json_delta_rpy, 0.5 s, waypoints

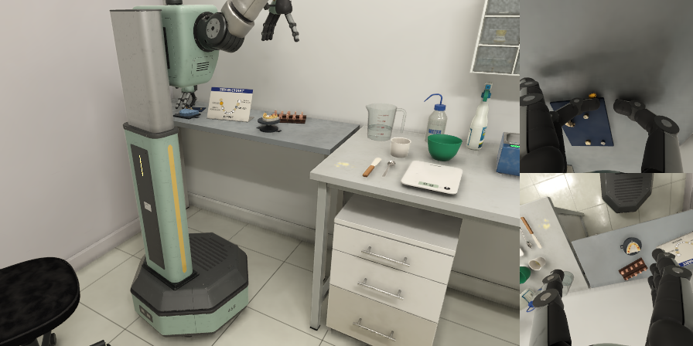R 384 -232 1227, 0 -1 -100, 0 100 -1, 126, tips 0 -75 145, 23 74 147, 0 74 147, -23 74 147. L 507 556 795, -11 -3 -99, 94 31 -11, 17, tips 0 19 129, 23 -98 133, 0 -16 130, -23 -102 129. Base. Camera -855 -1210 1350, 68 61 -41, 66 -75 -1

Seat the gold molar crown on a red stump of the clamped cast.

{"right": {"position": {"x": -0.3, "y": 0.2, "z": 0.1}}, "left": {"position": {"x": -2.2, "y": 4.0, "z": 1.3}, "thumb": {"thumb_x": 0.0, "thumb_y": 0.1, "thumb_z": -0.3}, "index": {"index_x": 0.0, "index_y": -3.6, "index_z": -3.7}, "middle": {"middle_x": 0.0, "middle_y": 0.4, "middle_z": 0.1}, "ring": {"ring_x": 0.0, "ring_y": 0.0, "ring_z": -0.1}}, "base": {"forward": -0.2, "left": -0.2, "turn_left": 0.0}}
